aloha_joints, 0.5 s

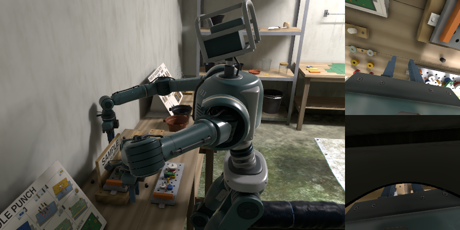R joints 81 16 -90 53 85 -84 28, 595 -129 98, -2 0 -100, 16 -99 0, 36. L joints 102 58 -125 124 -99 66 -114, 357 242 86, 0 1 -100, 0 -100 -1, 33. Torso joints 419. Base. Camera 50 1035 781, 17 -90 -40, -98 -18 -2
[1.777, 1.006, -2.179, 2.163, -1.733, 1.157, -1.984, 0.30, 1.414, 0.275, -1.573, 0.924, 1.485, -1.458, 0.492, 0.33, 0.419, 0.000, 0.000, 0.000]

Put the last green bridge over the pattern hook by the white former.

[1.777, 1.007, -2.179, 2.163, -1.732, 1.156, -1.985, 0.30, 1.302, 0.177, -1.578, 0.725, 1.431, -1.348, 0.403, 0.33, 0.419, 0.000, 0.000, 0.000]
